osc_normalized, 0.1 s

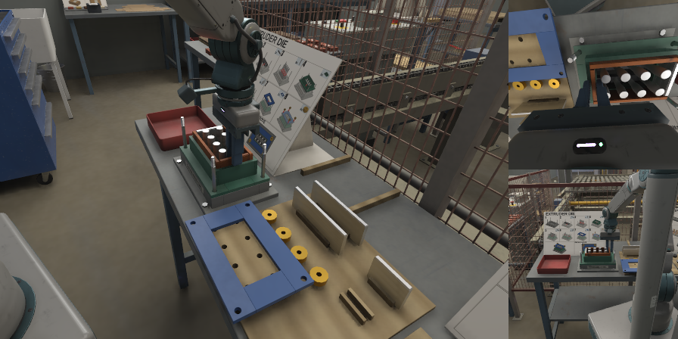R 524 -44 93, -1 1 -100, 36 93 0, 12. Base. Camera 143 -404 427, 64 51 -57, 64 -76 3

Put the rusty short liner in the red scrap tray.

[0.000, 0.000, 0.000, 0.000, -0.007, 0.000, 0.79, 0.000, 0.000, 0.000]
